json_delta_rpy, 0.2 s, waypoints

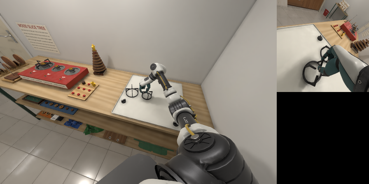R 511 -434 64, 0 0 -100, 50 86 0, 12, tips 15 27 124, 16 65 125, 7 44 68, -9 40 60, -21 39 54. Base. Head -36 41. Camera 91 -54 611, 57 -43 -70, -58 -81 3

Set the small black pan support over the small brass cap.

{"arm": {"position": {"x": 0.8, "y": -0.1, "z": 32.9}, "grip": 0.00, "thumb": {"thumb_x": 1.3, "thumb_y": 20.1, "thumb_z": -6.0}, "index": {"index_x": 2.8, "index_y": -19.3, "index_z": -6.7}, "middle": {"middle_x": 0.0, "middle_y": 0.0, "middle_z": -2.6}, "ring": {"ring_x": -0.1, "ring_y": 0.1, "ring_z": -1.3}, "little": {"little_x": 0.1, "little_y": 0.9, "little_z": -1.2}}, "base": {"forward": -0.1, "left": -0.1, "turn_left": 0.0}}
